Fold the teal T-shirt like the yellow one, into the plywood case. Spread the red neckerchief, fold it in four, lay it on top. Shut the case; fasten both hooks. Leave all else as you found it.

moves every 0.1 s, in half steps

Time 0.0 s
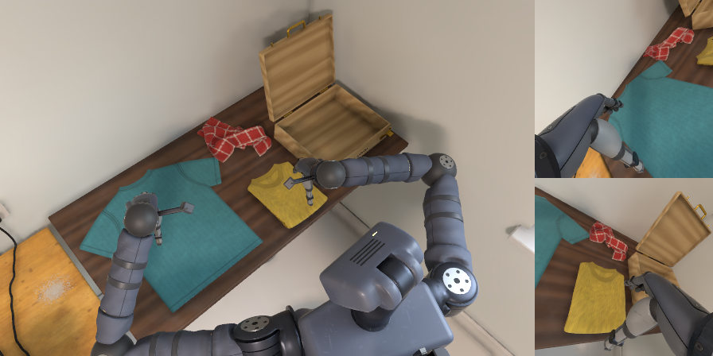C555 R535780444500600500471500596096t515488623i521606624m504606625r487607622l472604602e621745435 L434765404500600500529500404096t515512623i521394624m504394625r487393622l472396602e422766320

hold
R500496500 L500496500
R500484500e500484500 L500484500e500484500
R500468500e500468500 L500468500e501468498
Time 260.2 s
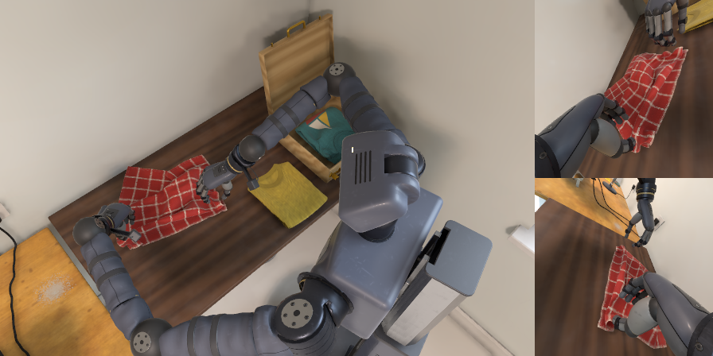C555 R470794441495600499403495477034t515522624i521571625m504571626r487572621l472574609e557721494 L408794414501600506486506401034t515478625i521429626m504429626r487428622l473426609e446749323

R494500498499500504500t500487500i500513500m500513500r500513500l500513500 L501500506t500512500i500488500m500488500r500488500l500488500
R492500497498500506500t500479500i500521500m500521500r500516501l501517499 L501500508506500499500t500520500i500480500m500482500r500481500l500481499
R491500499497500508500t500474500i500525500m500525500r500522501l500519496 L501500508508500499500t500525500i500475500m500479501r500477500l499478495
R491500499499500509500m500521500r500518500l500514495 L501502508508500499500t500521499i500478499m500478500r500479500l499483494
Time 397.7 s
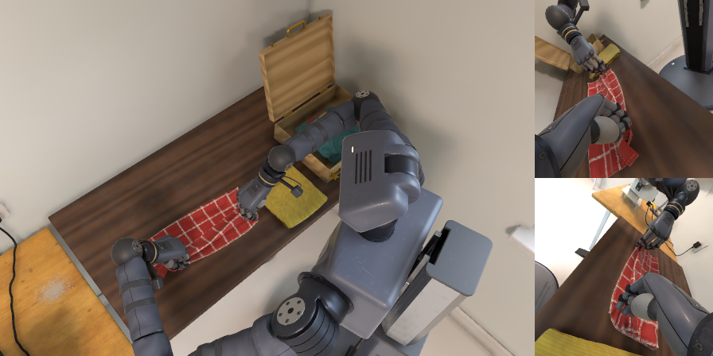C555 R499803431501600501419501442000t514571611i522545621m504542621r488546620l473551609e580747494 L445803390499600500421499439000t520446620i522439626m507454624r488451622l472448609e454761306

R500494500t499478513i501507502m499507503r499504501
Rt499477512i501507502m499507503 L500498500
Rt498477511i502506501
Rt498474510m498507503r500501501
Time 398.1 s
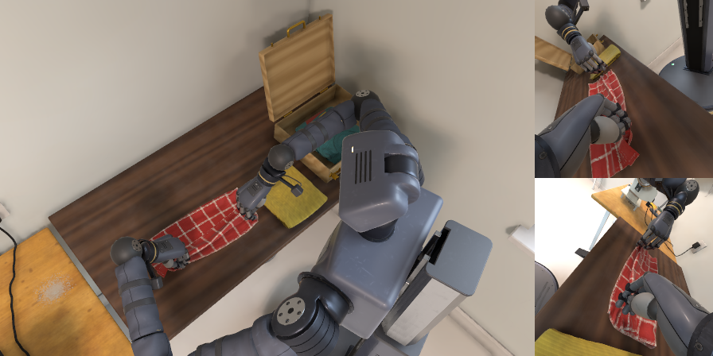C555 R499802431501600501419501442000t514570614i523548622m504544622r487550621l473553609e580747494 L445802389499600500421499439000t520446620i522439626m507454624r488451622l472448609e454761306

Rt497474511i502505501
Rt497479509i502503501m498506503
Rt497487506i502499499
Rt497482506i502504501m498509503r500505500l499506501
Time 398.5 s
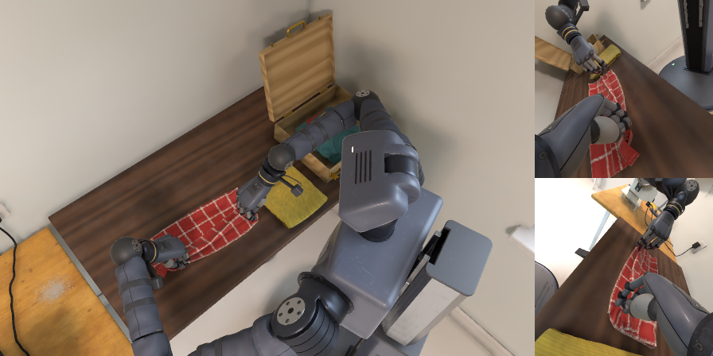C555 R499802431501600501419501442000t514558620i525550621m503546623r487551622l473553609e580747494 L445802389499600500421499439000t520446620i522439626m507454624r488451622l472448609e454761306

Rt496473507i502517502m499521503r499512501l498516502
Rt496471505i501523502m499525502r500521501l499519501
Rt497470504m499518501r500515500
Rt500483500i499511500m501511499r501509499l501508499
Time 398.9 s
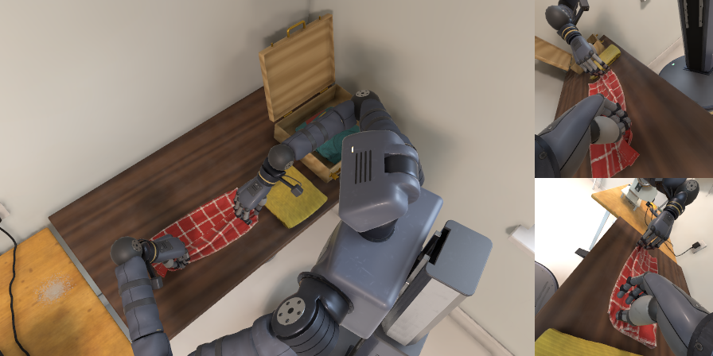C555 R499802431501600501419501442026t511529627i526570623m501570625r487569623l471571610e580747494 L445802389499600500421499439000t520446620i522439626m507454624r488451622l472448609e454761306

Rt501490499i499504501r500506499l501506499
Rt502496499i497502501m502503500
Rt502498499r500503500
Rt502499499
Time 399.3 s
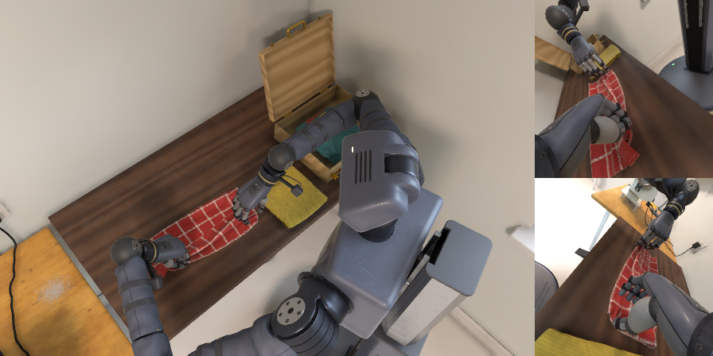C555 R499802431501600500419501442040t512520626i524574624m503574625r487574622l472577609e580747494 L445802389499600500421499439000t520446620i522439626m507454624r488451622l472448609e454761306

Ri498500500
hold
Rt501500500i499500501
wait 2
Rt501500499i499500500m501500500
R498500499
hold
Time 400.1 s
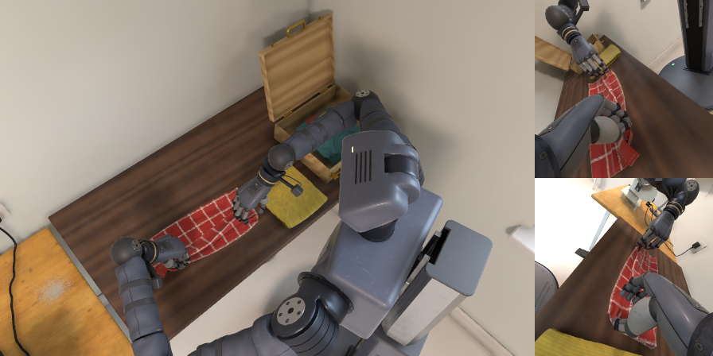C555 R498802431501600500419501442040t514519624i521575625m504574625r487575622l472577609e580747494 L445802389499600500421499439000t520446620i522439626m507454624r488451622l472448609e454761306

R498498499
hold
hold
R501500498
R500500497
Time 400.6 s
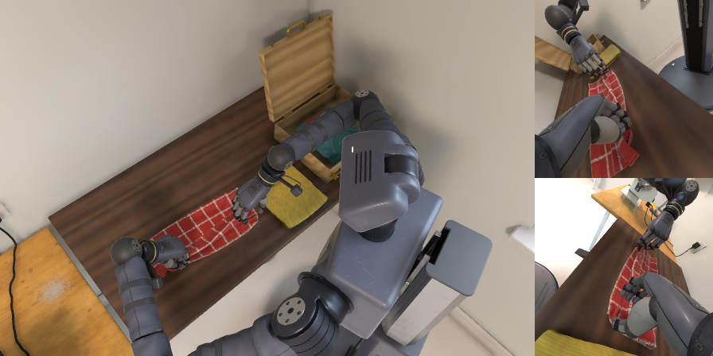C555 R498802431501600501419501442041t515519624i521575625m504574625r487575622l472577609e580747494 L445802389499600500421499439000t520446620i522439626m507454624r488451622l472448609e454761306

hold
hold
R500498500
R500498500499500502500
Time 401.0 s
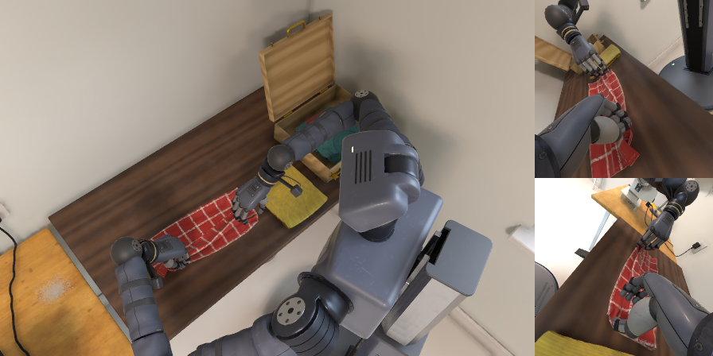C555 R498801431501600500419501442041t515519624i521575625m504574625r487575622l472577609e579747494 L445802389499600500421499439000t520446620i522439626m507454624r488451622l472448609e454761306

hold
R498500499
hold
hold
hold
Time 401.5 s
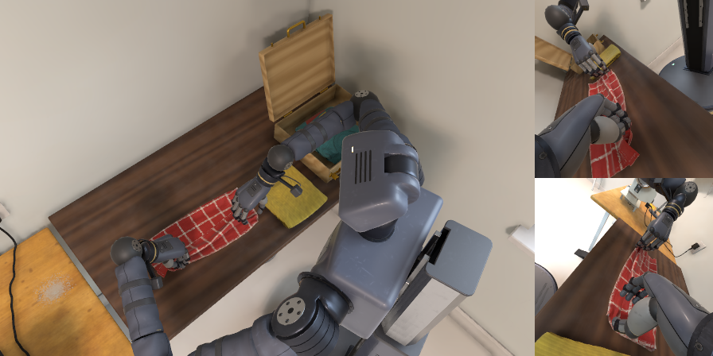C555 R498801431500600500419500442041t515519624i521575625m504574625r487575622l472577609e580747494 L445802389499600500421499439000t520446620i522439626m507454624r488451622l472448609e454761306

R497508498500498500500
R493516495500494500500
R490522493500490500500
R490524493500490500500
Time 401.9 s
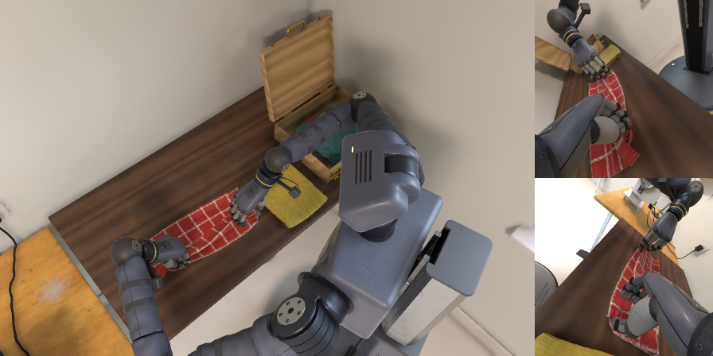C555 R496804430500600500421500438041t515519624i521575625m504574625r487575622l472577609e578749494 L445802389499600500421499439000t520446620i522439626m507454624r488451622l472448609e454761306

R492524494502490501500
R492520494502492501500
R495510497500496500500
hold
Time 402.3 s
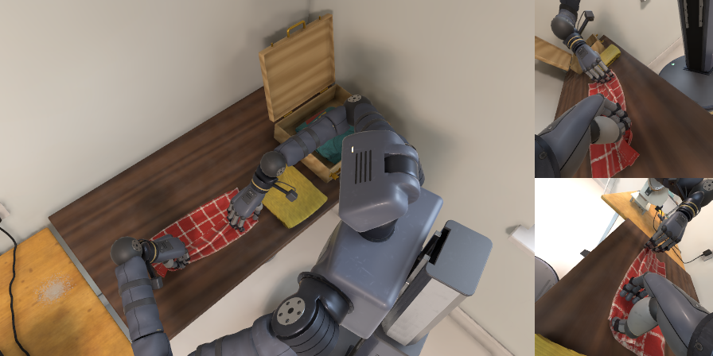C555 R495809429500600501425501434041t515519624i521575625m504574625r487575622l472577609e575751493 L445802389499600500421499439000t520446620i522439626m507454624r488451622l472448609e454761306

R500500500
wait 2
R500502500
R500506500
R501506498
